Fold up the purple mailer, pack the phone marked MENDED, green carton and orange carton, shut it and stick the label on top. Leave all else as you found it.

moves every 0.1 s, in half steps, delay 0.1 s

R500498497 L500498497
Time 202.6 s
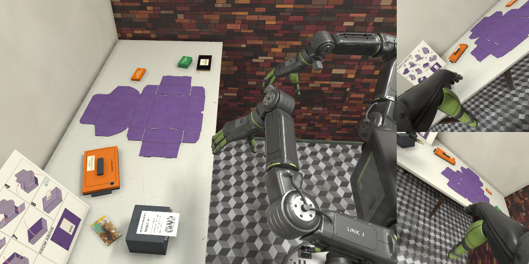C543 R574681501500600501402500518096t515488623i521606624m504606625r487607622l472604602e672645506 L524682427501600499598499481096t515512623i521394624m504394625r487393622l472396602e547652348

R500494497 L500494497
R500484497e500488500 L500486497e500486503
R501472498e502474501 L501474498e500474503
R501462498e502462501 L501462498e500462503
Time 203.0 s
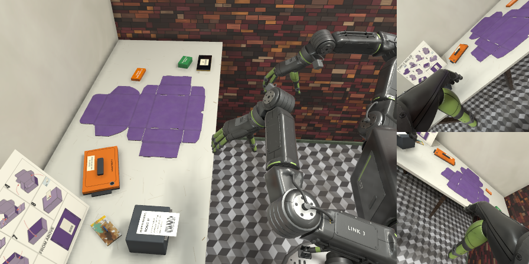C543 R574678501500600501402500518096t515488623i521606624m504606625r487607622l472604602e672643506 L524679427501600499598499481096t515512623i521394624m504394625r487393622l472396602e547651348

R500454497e500458500 L501452498e500456503
R500444497e498456499 L501444498e505450504
R500448497e498460499 L500450497e503454503
R501458498e500464500 L500460497e500462503
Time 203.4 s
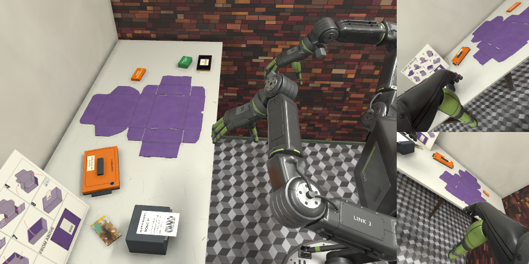C543 R574668501500600500402500518096t515488623i521606624m504606625r487607622l472604602e672634506 L524669427501600499598499482096t515512623i521394624m504394625r487393622l472396602e547642348

R501460498e502464501 L500462497e499464502
R500458497e502462501 L501460498e500460503
R500458497e500460500 L501458498e500458503
R501458498e500460500 L501458498e500460503
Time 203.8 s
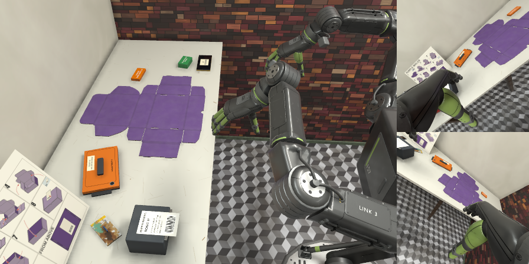C543 R574659501500600500402500518096t515488623i521606624m504606625r487607622l472604602e672626506 L524660427501600499598499481096t515512623i521394624m504394625r487393622l472396602e547633348

R501458498e502462501 L503458497e500460503
R500460497e502462501 L501460496e499460502
R500456497e500460500 L500456497e502458501
R501458496e500462500 L500458497e500460503
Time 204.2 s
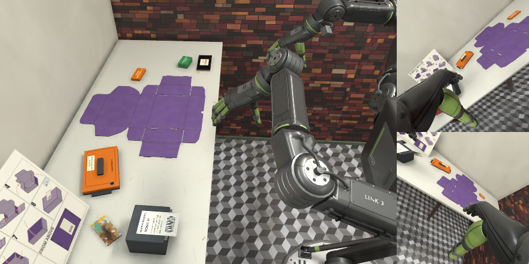C543 R574649501500600501402500518096t515488623i521606624m504606625r487607622l472604602e672614506 L524650427501600499598499481096t515512623i521394624m504394625r487393622l472396602e547622348

R503458497e502464501 L503460497e500462503
R501462498e502464501 L503462497e499462502
R501470498e502464501 L501470498e499466502
R503482497e502476501 L501482498e499478502
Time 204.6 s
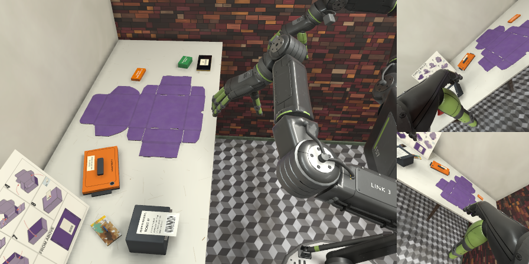C543 R574642501500600501402500518096t515488623i521606624m504606625r487607622l472604602e672608506 L524643427501600499598499481096t515512623i521394624m504394625r487393622l472396602e547615348

R501492496
hold
hold
hold
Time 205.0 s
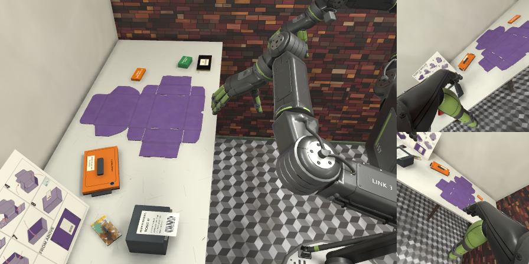C543 R574641501500600501402500518096t515488623i521606624m504606625r487607622l472604602e672605506 L524642427501600499598499481096t515512623i521394624m504394625r487393622l472396602e547613348

hold
R501496498 Le498510506
Le491532514
Le489548519
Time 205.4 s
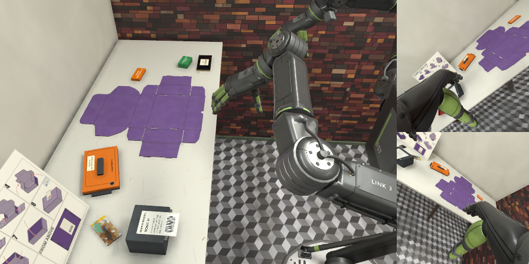C543 R574641501500600501402500518096t515488623i521606624m504606625r487607622l472604602e672605506 L524642427501600499598499481096t515512623i521394624m504394625r487393622l472396602e546616349

Le491554524
Le494554526
L503498497e497548526
Le499530517
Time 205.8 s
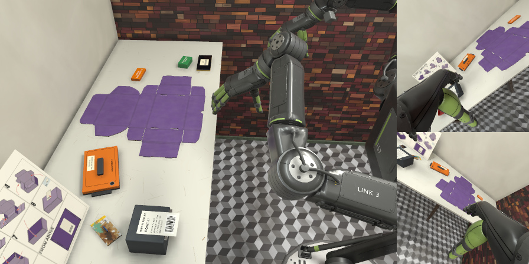C543 R574641501500600501402500518096t515488623i521606624m504606625r487607622l472604602e672605506 L524642427501600500598499481096t515512623i521394624m504394625r487393622l472396602e545625353

hold
hold
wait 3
R500498497
R496502499499498502500
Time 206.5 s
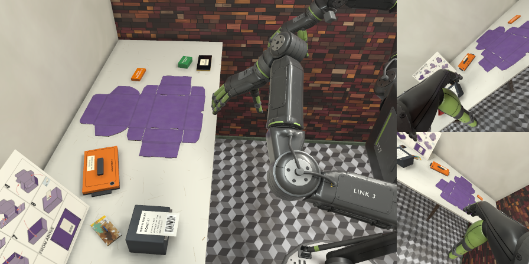C543 R574641501500600501402500518096t515488623i521606624m504606625r487607622l472604602e672604507 L524642427501600499598499481096t515512623i521394624m504394625r487393622l472396602e544628355

R490506499497494503500
R485510503496492505500e486530520
R479516503496490505500e482536524
R472522502495490506500e478540526
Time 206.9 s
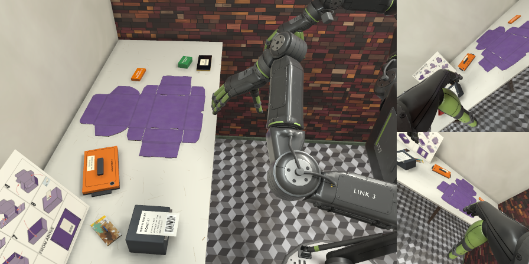C543 R570644502498600498401498513096t515488623i521606624m504606625r487607622l472604602e669610510 L524642427501600499598499481096t515512623i521394624m504394625r487393622l472396602e544628355

R467526501495488506500e473548529
R462530499494484508500e467554530
R456536497494482510500e463560529
R450544494494482510500e457570529
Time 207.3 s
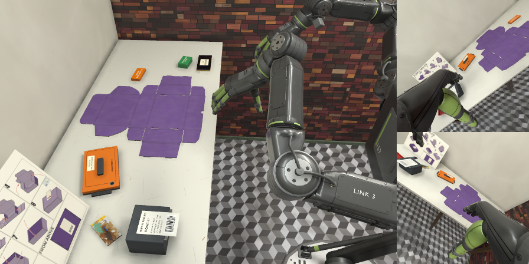C543 R561651502492599492400493502096t515488623i521606624m504606625r487607622l472604602e662621517 L524642427501600499598499481096t515512623i521394624m504394625r487393622l472396602e544629355

R445548488493482512500e453572525
R440554478493480512500
R436560470493480512500
R434564463493478512500
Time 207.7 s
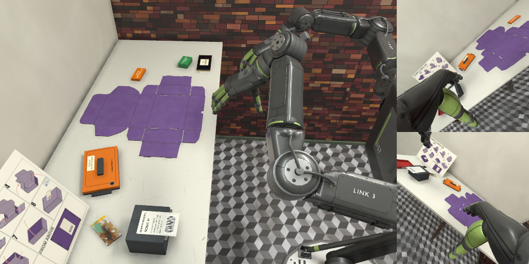C543 R549662499487598486402485489096t515488623i521606624m504606625r487607622l472604602e653634521 L524642427501600499598499481096t515512623i521394624m504394625r487393622l472396602e544628355

R433566452493478512500e432584500
R431568439494478513500
R431568429496476515500
R435568419495476512500
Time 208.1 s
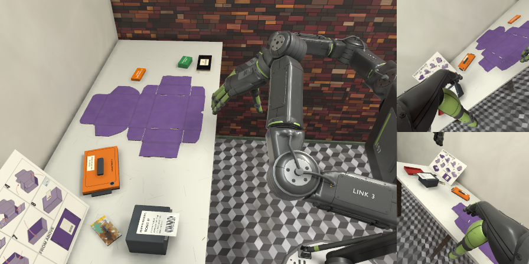C543 R534678488481596477407476473096t515488623i521606624m504606625r487607622l472604602e638653521 L524642427501600499598499481096t515512623i521394624m504394625r487393622l472396602e544629355

R438566409495478512500
R442562401497478513500
R448558394498476512500e432574448
R455552386499476510500e432570441 L503498497
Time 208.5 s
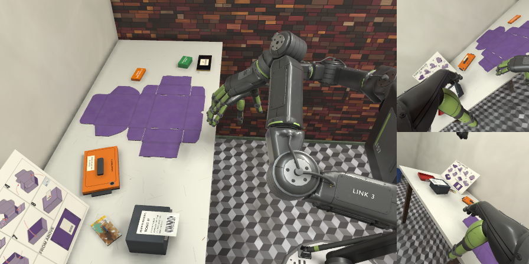C543 R518695464478593470417466456096t515488623i521606624m504606625r487607622l472604602e618674511 L524642427501600499598499481096t515512623i521394624m504394625r487393622l472396602e544628355

R460548383501478511500e438562437
R466540382500480513500e443554437
R473532383501480511500e449546433
R480524384501480511500e452540433
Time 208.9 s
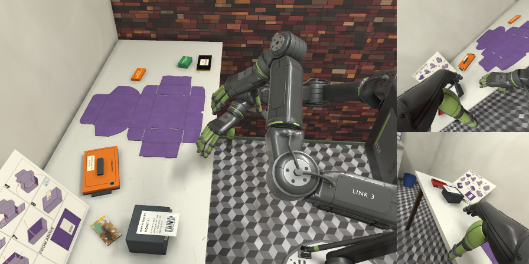C543 R511704442477591467427461444096t515488623i521606624m504606625r487607622l472604602e608684500 L524642427501600499598499481096t515512623i521394624m504394625r487393622l472396602e544628355

R486518389501480511500e457532436
R490514397501484511500e464528441
R493508405499486510500e468522445
R497506417501486508500e474518450
